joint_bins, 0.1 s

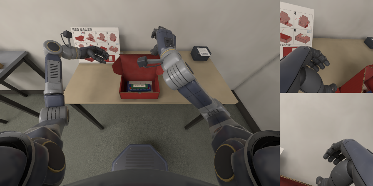R joints 26 55 -59 124 -8 -78 59, 539 -61 1082, 77 22 -59, 62 -10 78, 45, tips 15 17 124, 21 76 125, 4 77 125, -13 77 122, -27 79 109. L joints 38 56 -28 68 78 -82 17, 614 206 949, -10 -81 -57, -100 9 4, 45, tips 16 -17 125, 21 -77 125, 4 -77 126, -13 -78 122, -27 -79 109. Torso joints 469. Base. Head 0 55. Camera 106 1 1319, 57 0 -82, 0 -100 0

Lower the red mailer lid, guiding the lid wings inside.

134 135 141 122 158 129 124 118 128 128 128 128 128 128 128 128 128 128 128 128 128 128 128 128 128 128 128 128 128 128 119 128 128 128 128 128 128 128 128 128 128 128 128 128 128 128 128 128 128 128 128 128
